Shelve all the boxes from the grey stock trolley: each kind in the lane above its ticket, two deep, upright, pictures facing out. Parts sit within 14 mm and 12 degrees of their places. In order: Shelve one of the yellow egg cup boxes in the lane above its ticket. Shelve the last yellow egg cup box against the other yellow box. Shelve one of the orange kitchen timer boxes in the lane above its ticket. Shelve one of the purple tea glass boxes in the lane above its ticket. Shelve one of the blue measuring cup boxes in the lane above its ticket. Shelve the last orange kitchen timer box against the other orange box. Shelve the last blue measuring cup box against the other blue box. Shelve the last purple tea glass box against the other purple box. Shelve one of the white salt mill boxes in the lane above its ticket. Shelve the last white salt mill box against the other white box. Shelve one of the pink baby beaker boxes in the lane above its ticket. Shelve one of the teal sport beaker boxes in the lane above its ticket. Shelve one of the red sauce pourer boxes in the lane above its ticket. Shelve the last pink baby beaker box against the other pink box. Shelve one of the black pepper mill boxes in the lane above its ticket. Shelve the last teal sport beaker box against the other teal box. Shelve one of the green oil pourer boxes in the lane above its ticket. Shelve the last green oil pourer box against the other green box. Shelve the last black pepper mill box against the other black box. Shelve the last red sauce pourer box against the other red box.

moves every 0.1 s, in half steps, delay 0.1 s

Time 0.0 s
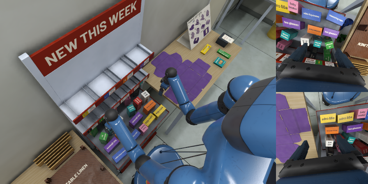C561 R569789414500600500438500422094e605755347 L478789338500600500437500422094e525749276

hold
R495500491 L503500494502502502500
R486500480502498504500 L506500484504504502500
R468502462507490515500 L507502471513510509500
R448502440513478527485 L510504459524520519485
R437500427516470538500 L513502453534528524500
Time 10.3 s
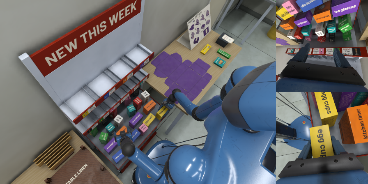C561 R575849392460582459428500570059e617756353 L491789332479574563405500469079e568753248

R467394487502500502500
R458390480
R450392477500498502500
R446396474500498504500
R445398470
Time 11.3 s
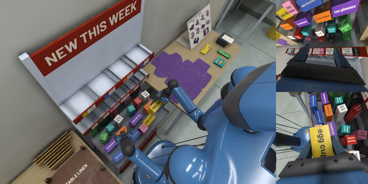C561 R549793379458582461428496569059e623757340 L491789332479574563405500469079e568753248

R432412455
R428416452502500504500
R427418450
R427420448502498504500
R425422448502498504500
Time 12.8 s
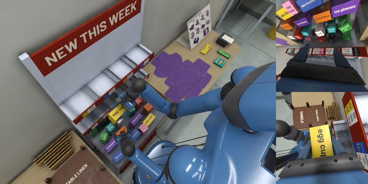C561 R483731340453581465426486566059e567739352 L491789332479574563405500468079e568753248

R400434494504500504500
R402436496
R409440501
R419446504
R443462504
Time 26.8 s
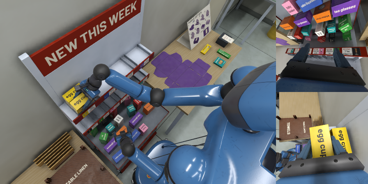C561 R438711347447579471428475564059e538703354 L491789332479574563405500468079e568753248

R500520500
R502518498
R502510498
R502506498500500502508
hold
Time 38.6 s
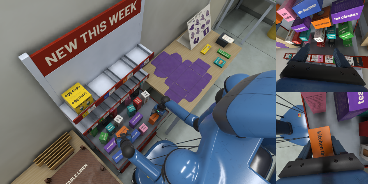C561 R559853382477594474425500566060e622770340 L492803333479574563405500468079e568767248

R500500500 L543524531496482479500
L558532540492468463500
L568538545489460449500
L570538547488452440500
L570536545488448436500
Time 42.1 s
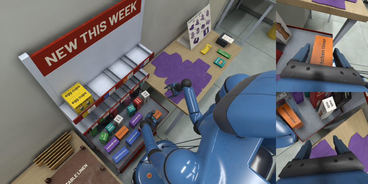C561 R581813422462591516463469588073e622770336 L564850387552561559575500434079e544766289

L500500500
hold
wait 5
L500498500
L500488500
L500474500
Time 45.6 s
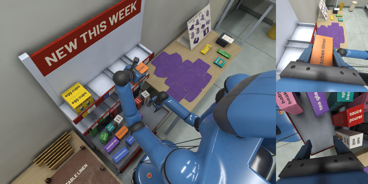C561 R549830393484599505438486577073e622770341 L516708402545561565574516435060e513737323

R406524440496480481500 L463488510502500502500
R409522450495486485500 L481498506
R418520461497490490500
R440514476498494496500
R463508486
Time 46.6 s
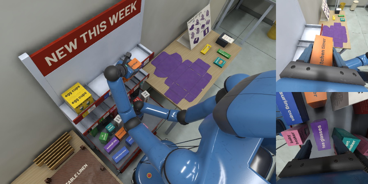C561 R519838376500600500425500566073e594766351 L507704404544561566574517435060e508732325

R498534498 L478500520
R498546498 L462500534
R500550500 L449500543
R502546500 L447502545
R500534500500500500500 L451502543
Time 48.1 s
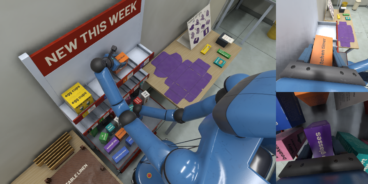C561 R519854376500600500425500566060e589764353 L488712421544561566574517435060e501720328

R504446504 L502500500
R511428509500498500500
R522410518500494500500
R535402528500484500500
R544408537500458500500
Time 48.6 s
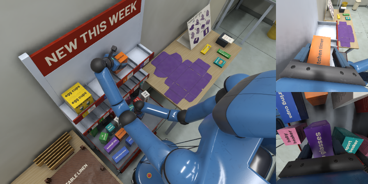C561 R522838378500600500423500564060e596766351 L488712421544561566574517435074e501720328

R550422537500430498500 L500498498
R549442531500416498500 L499488492
R546462525500410498500 L495476485
R538482518500408500500 L490462479
R535498510500408500500 L489452473
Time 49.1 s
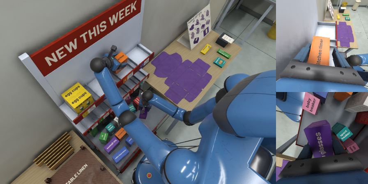C561 R534819387500600500400500505060e605769351 L488710420544561566574517435074e500720328

R530510503502408500500 L495452469
R528518499502410500500 L505460466502502500500
R525526494500410500500 L532482461504504502500
R523534492500408498500 L559504456506506503505
R523538490502408500500 L580522448508508505500
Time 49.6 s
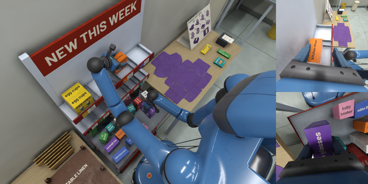C561 R543823388500600500432500427060e612770348 L489700411544560566573519434074e498720327

R525542489500410500500 L590534443508510505500
R526544487500410500500 L592544441508510505500
R527546487500408500500 L591552441508510505500
R529548489500408500500 L586558443510510505500
R533548491500410500500 L582562444510512505500
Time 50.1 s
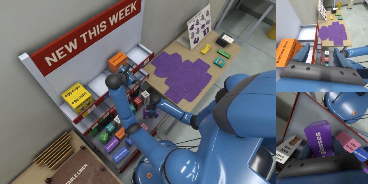C561 R549835385500600500513500401060e618770344 L512710396547557567566527431079e511741318

R537544494500418500500 L578566442508512505500
R541538496502430500500 L576568441508510505500
R534528499502456500500 L570562445506506505500
R526518501500482500500 L561552450504506502500
R514508501 L542536464
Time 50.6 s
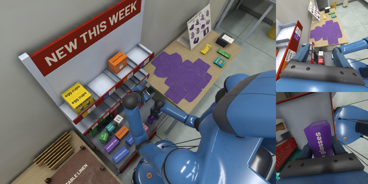C561 R559847384500600500573500432060e624770340 L533727380549555568559536428079e528760299

L524522478
L509510491500500500500
R498498500500498500500
hold
hold
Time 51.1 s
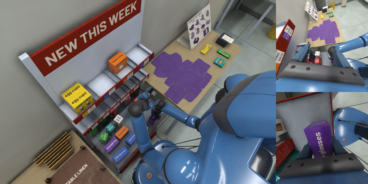C561 R561848384500600500575500434060e625770340 L540733375550554568558537428079e533764291

hold
hold
L502498500
hold
hold
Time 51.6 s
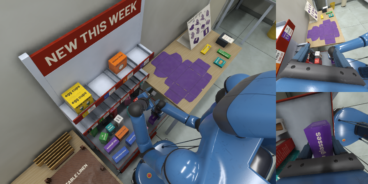C561 R561848384500600500575500434060e625770340 L540733375550554568558537427079e533764291

hold
R500508500
R500518500
R500520498
R500518500
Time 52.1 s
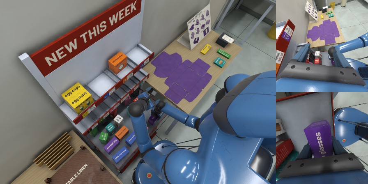C561 R561851384500600500575500434060e624770340 L540733375550554568558537427079e533764292

R500514500
R500510500500500500513
hold
R500500500
hold
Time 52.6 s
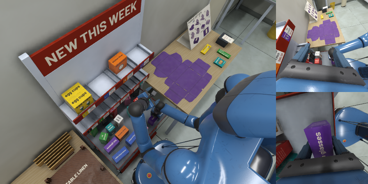C561 R561854384500600500575500434072e623770341 L540733375550554568558537427079e533764292

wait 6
R500498500
R500488500
R500474500 L500502500
R500458500 L504514500
R502446500 L508532501
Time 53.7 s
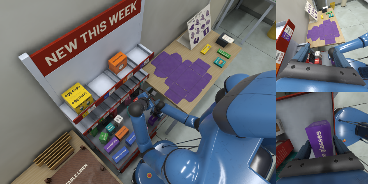C561 R561852384500600500575500434073e624770340 L540733375550554568558537427079e533764291

R506440503500504500500 L512560503496498500500
R511438511502508502500 L516586506492496497500
R529444533506518505500 L519602506490494495500
R549454555510528505506 L521610506488494495500
R561462573511534507500 L521612506486494497500
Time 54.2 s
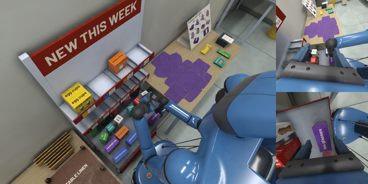C561 R564836387498600502570503428073e628770337 L543752376549556566560532427079e540768280

R570468582513538507500 L519612506484492496500
R572470586515542508500 L519612506484492494500
R572470586515544508500 L521612506484492494500
R574466584515542508500 L519610506484490494500
R572462582515540508500 L519610506484492494500
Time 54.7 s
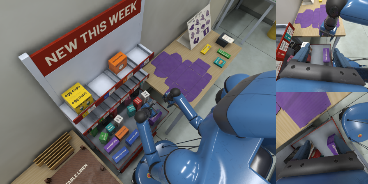C561 R583826409493599516538517409079e627769331 L549783378548563561567519428079e546770270

R565462575513536507500 L519612506486492495500
R556466566510528505500 L519610506486492495500
R539476548506516503500 L521610506486492495500
R523486529 L519608508488494497500
R511492513 L517598506490496497500
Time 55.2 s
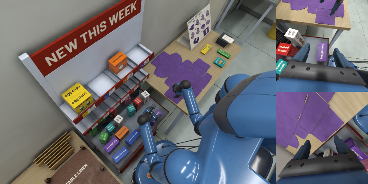C561 R599817427493596527510528404079e622770335 L555815380548568555573505432079e547770270

R504498502 L516584504492496497500
L512560503
L506534503
L502514500
hold
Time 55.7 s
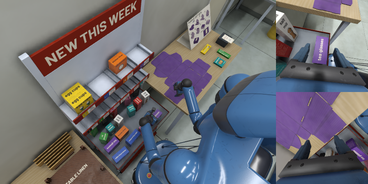C561 R600816429493596527510528405079e622770336 L559835381548570553574500433079e546769276

hold
L504516502500498500500
L507534507500496500500
L511546513
L514550518
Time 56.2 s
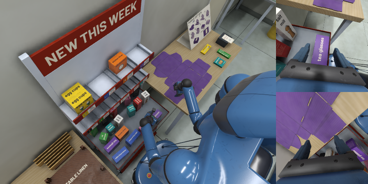C561 R600816429493596528510528405079e622770336 L560839382547570553575500434079e546769277

L512542515
L509532511
L507522507
L506514505500500500478
hold
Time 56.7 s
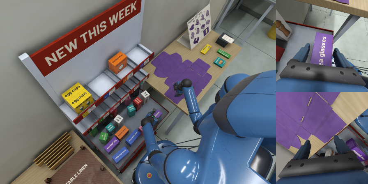C561 R600816429493596527510528404079e622770336 L563850386547570554576500434079e545767287

L500502502
hold
hold
hold
hold
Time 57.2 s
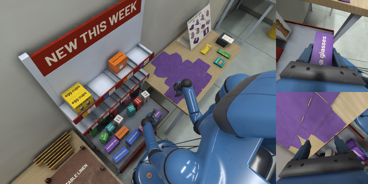C561 R600816429493596527510528405079e622770336 L563851386547570553575500434060e545766288

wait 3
L500496500
L500486500
L500470500
L497444506
L493420513
L485400525
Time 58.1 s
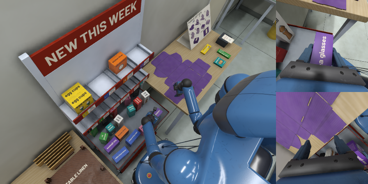C561 R600816429493596527510528404079e622770336 L563842387547571553576500434060e546767284

L481392532
L478388540
L477386544
L476386542502500502500
R498500498 L476386540
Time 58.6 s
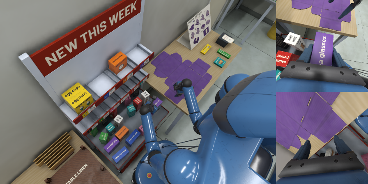C561 R600816429493596527510528404079e622770336 L557812397546571553576500435060e544767286

R489500487 L478386538502500502500
R477504473 L478386536504500502500
R457508449498498502500 L478384534504502502500
R439512429496494504500 L479384532504502502500
R426514416493490507500 L479384532504500502500
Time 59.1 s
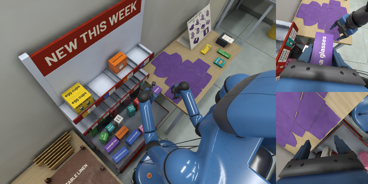C561 R593818421492596526511527404079e624769332 L550780407545571555575504434060e541762298

R421516411491486509500 L481384530504500504500
R419516409489486509500 L483382528504500504500
R419516409489484511500 L483382526504500504500
R419518409487482511500 L481382526506500505500
R419518409487482511500 L481382528
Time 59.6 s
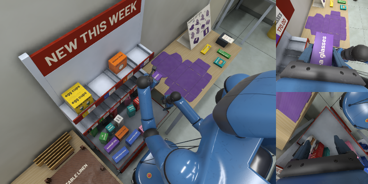C561 R571822396482597516521520404079e634768327 L545748415542571557575509435060e536752315

R419516407487482513500 L481382528504502504500
R419514407485482512500 L481382528506502505500
R417514407484482514500 L481384532506500505500
R417514407484480514500 L478392538505500507500
R419514407485480512500 L473414544506500505500
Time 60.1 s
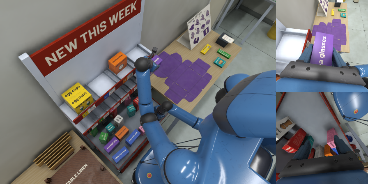C561 R549827371471596500536511407079e637768333 L539715423539570560574515434060e531734333

R419514407485482512500 L473442547504500502500
R417514407487482513500 L478470542
R417514407487480513500 L483488530
R419512405485480512500 L490498515
R419512407485482512500
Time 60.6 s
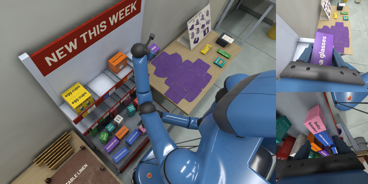C561 R527831345462591482551505414079e629770341 L533705434538570561574517434060e527718342

R419512407487484511500
R419512407489486511500
R419512407489486511500
R421512411489486509500
R428512418491490507500
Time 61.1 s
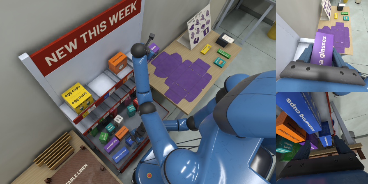C561 R505835320458584467563501422079e610770343 L533705434538570561574517435060e527718342

R437510429495494506500
R453506449498496504500
R471502469
R487500487
hold
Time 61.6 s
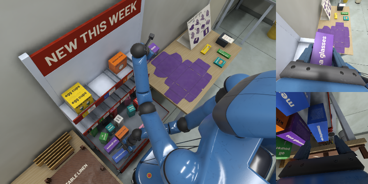C561 R492838305457582462566500425079e594766339 L533705434538570561574517435060e527718342

R500498500 L502498500
hold
R498500500 L498498500
R496508498 L489498507
R494518495 L478498518
